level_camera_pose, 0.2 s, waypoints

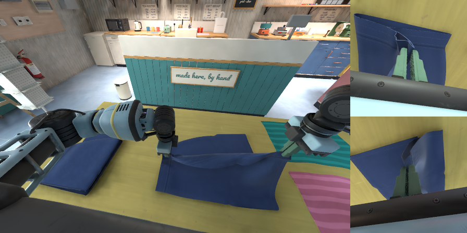R 383 366 211, -1 100 -1, -13 -1 -99, 2. L -34 471 269, 0 100 0, 13 0 99, 8. Base. Head 9 43. Camera 1369, 0 68 73, 100 0 0
R596591303499600499487499401002 L491618317500600500513500599008 B500500500 E500500

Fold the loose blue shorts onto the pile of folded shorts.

R596594308500600500488500401000 L491619319500600500512500599004
